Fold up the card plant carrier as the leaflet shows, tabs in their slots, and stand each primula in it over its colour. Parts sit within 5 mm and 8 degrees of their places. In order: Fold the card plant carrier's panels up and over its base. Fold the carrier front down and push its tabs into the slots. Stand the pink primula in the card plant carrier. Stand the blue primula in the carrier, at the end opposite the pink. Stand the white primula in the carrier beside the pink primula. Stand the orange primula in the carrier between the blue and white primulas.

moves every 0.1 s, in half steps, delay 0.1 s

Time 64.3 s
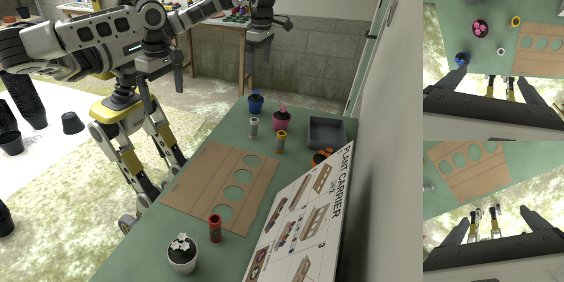C537 R461591413500600500442500419110e392548396 L534596477500600500442500419110e513552545

hold
B500500496
B501500486
B503500472
L500500497 B504500458
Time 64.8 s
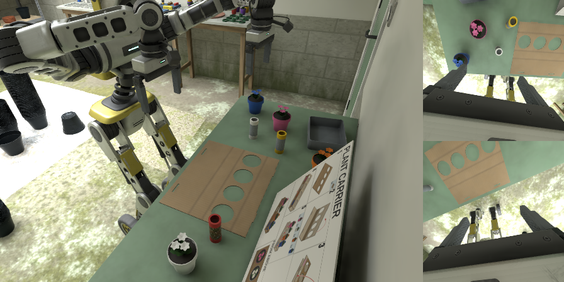C537 R459591412500600500440500420110e390548396 L533596473500600500440500420110e514552543

R497500497 B505500446
L497500497 B506500436
R498500499 B507499430
B507499426
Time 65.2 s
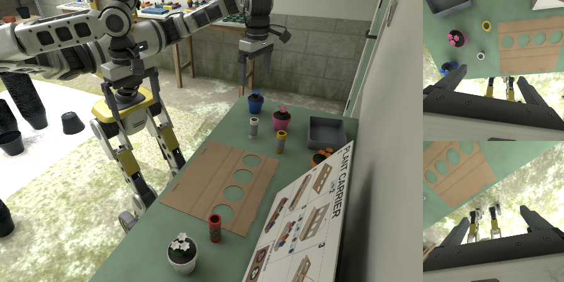C537 R442591402500600500427500432110e374548398 L526596450500600500427500432110e518552525

B507499425
L500500500 B506500427
B506500432
B505500439
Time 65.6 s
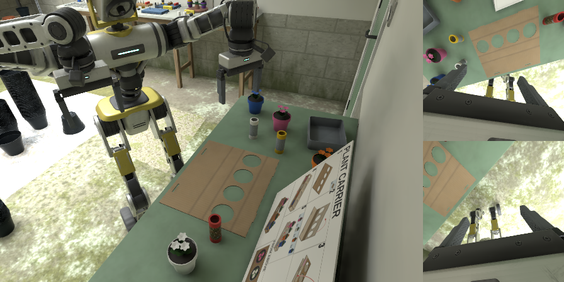C537 R419591394500600500414500449110e351548405 L511596422500600500414500449110e520552497

B505500449
B504500461
L502500501 B502500475
L503500503 B501500489
